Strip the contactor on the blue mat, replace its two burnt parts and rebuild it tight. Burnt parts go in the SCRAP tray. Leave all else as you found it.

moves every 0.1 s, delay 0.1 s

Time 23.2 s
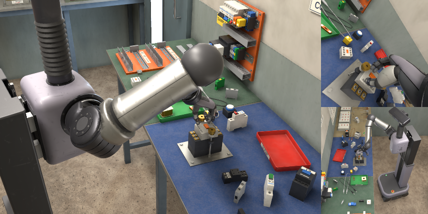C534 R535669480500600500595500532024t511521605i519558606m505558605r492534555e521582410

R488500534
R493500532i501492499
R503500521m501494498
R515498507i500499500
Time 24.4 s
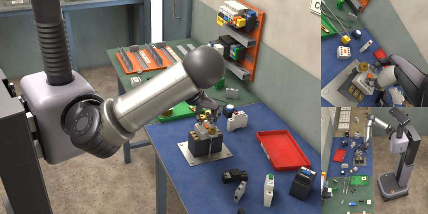C534 R537669478500600500595500532024t512521604i520558606m505558605r492534555e522583409

R482499529t501499500
R487499535t501499500
R494500533i501492499
R502500526i500495499
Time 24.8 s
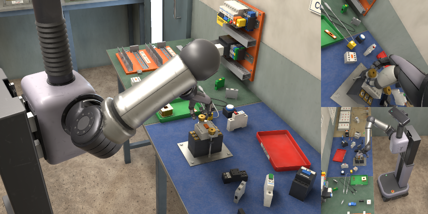C534 R533669488500600500595500531028t512521604i520559606m505563606r492534555e520583417

R513499509i500499500
R519499492
R518499478i500501500
R513499470
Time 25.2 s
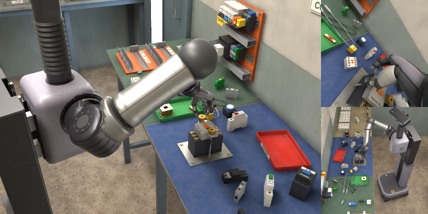C534 R537669490500600500595500532024t513521605i520557606m505558605r492534555e520584420

R506499467
R501500468t493504500
R493500480t492508499
R482500496
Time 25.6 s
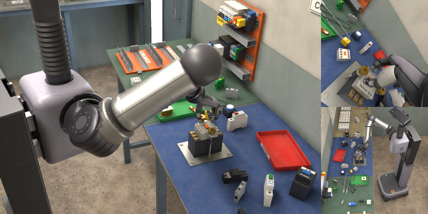C534 R539669480500600500595500532026t514519605i520558605m505558605r492534555e522583410

R478499515t499501500e498500516
R480499527
R486500533
R491500534i501492499
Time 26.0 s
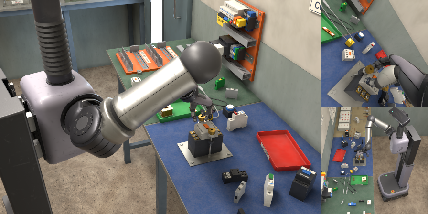C534 R533669484501600500595499531028t512521605i519565606m505559606r492534555e521583413

R500500527i500493499
R511499514i500498500m500494499
R518499496i500501500m500499500
R519499481
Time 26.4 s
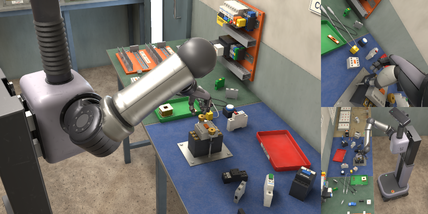C534 R534669492500600500595500532023t512521605i520557605m505557605r492534555e520584421

R515499471i500501500m500501500
R508499467
R500500468t493502499
R493499475t492507499
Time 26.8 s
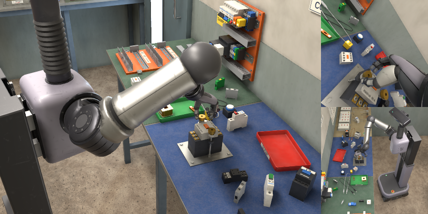C534 R538669483500600500595500532031t518515606i520558605m505558605r492534555e522584413

R484500493t496504499
R480499511t498501500
R480500526t499500500
R485500533
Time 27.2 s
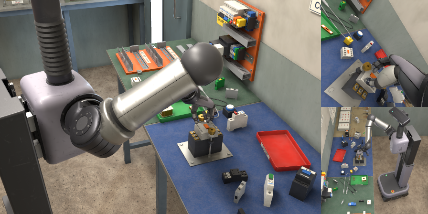C534 R534669481500600500595500531026t512521605i519561606m505558605r492534555e521582411

R491500534i501493499
R497499529i500492499
R508499516i500498500m500493498e503508507
R517499500m500498499
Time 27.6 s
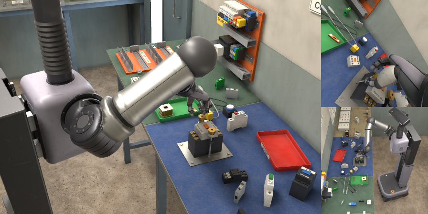C534 R532669492500600500595500532025t512520605i520557605m505559606r492534555e520583421

R520500483i500501500
R517499472
R509499469
R504499468t493503499
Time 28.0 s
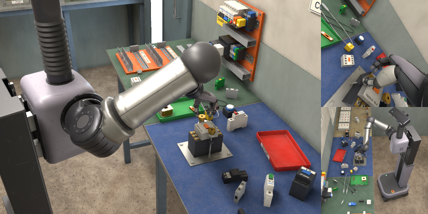C534 R538669487500600500595500532029t521516605i520558605m505558605r492534555e522584416

R496500475t493508499
R485500489t497505499
R479499508t499501500
R480499521
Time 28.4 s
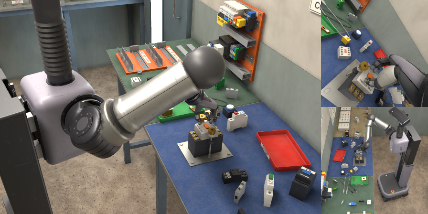C534 R536669479500600500595500532024t512521604i520558605m505558605r492534555e522583409

R493500521t501500500
R503500516
R505500509i500492499
Ri500495499
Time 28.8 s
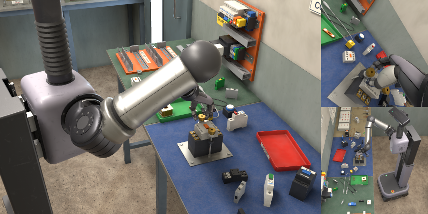C534 R535669485500600500595500531025t513521604i520559605m505558605r492534555e521583415

Ri500499500
Ri500501500
R500500500
R498499502
R491499509
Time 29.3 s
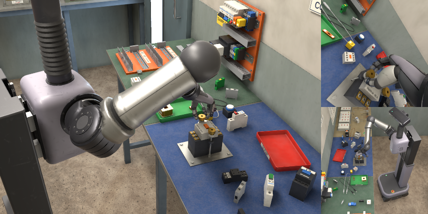C534 R535669486500600500595500532024t513521604i520558605m505558605r492534555e521583415

R485499517
R491500520
R503499517m500498500
R513499505
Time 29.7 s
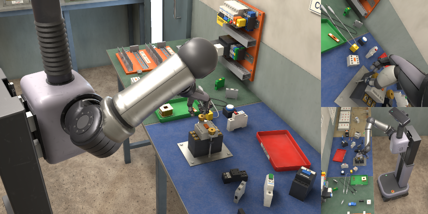C534 R533669491500600500595500532024t513521604i520558605m505558605r492534555e520583420

R517499491
R516500478e507502476
R513499471
R507499468t496500500
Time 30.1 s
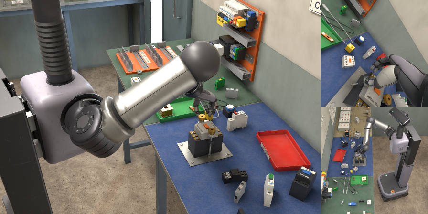C534 R538669488500600500595500532026t520519605i520558605m505558605r492534555e521584417

R502500469t490504500
R494500479t492508499
R484500493t497504499
R479499510t500501500
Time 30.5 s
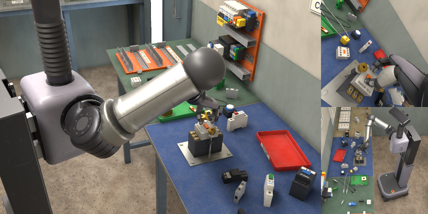C534 R538669478500600500595500532025t512521605i520558605m505558605r492534555e522584408

R480499522
R486500530
R489500534
R496500531i501492499
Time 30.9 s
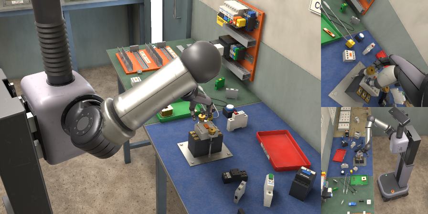C534 R533669485500600500595500531028t512521605i520562606m505562606r492534555e521583415

R504499522m501494499
R514499505i500499500
R518499490m500499500
R517499478m500501500
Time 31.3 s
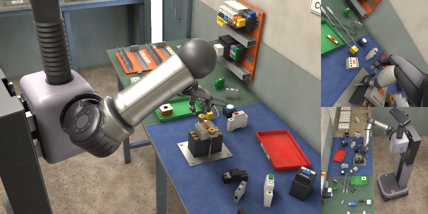C534 R535669492500600500595500532024t512521605i520557605m506557605r492534555e520585421

R513499471i500501500
R507499469
R502500469t493504499
R494500479t492509498e502499483
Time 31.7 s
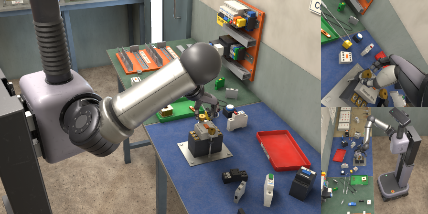C534 R539669483500600500595500532030t516516605i520558605m506558605r492534555e522584412

R484500493t497504499
R479499510t498501500
R480499522t500499500
R485500530
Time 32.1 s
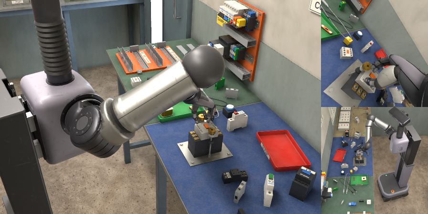C534 R534669480500600500595500531025t512522604i520560605m506558605r492534555e522583409

R489500534i501495500
R496500530i500491499
R505499521i500497500m500493499
R514499505m500497499
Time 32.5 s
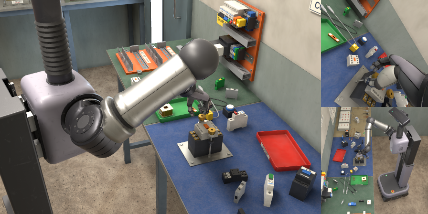C534 R532669491500600500595500532025t512521604i520557605m506559606r492534555e520584420

R518499491i500501500
R517500478
R513499471m500501500
R507499469
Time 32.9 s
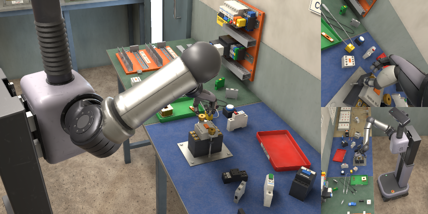C534 R538669488500600500595500532026t519519604i520558605m505557605r492534555e521585417

R502500469t491504500
R494500479t492509499
R484500492t497504500
R479499510t500501500
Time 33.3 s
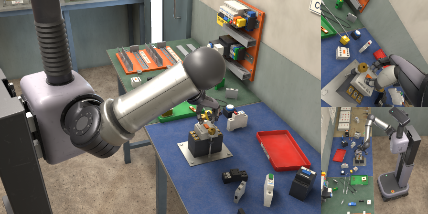C534 R538669478500600500595500532025t512521604i520558605m505558605r492534555e522583408

R480499523
R486500530
R488500534e498506529
R496500530i500492499
